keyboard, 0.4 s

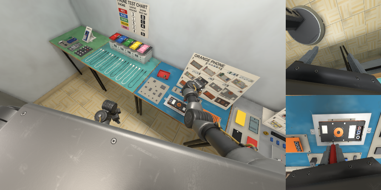R 373 749 401, 0 100 0, -92 0 39, 16. L -210 779 257, 0 100 0, -38 0 93, 94. Base. Camera 842, 0 86 51, 100 0 0

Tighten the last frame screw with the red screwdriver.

R> d2 f1 s2 e46 x16
